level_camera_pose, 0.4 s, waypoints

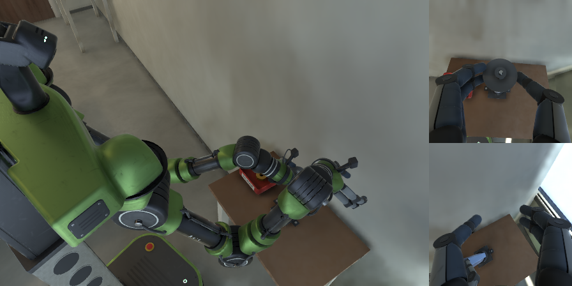R 356 703 445, 77 63 8, 11 0 -99, 66, tips 0 -42 146, 12 41 147, -12 41 147. L 246 813 569, 62 68 38, 52 1 -86, 48, tips 0 32 144, 12 -32 146, -12 -33 146. Camera 1797, -3 75 66, 100 4 0
R589676361577563508511500401066t500500500i500500500m500500500 L562703392562568538552501414048t500500500i500500500m500500500

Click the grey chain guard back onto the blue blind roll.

Rm500501500 L560702391563568538552500414062t500511500i500490500m500490500
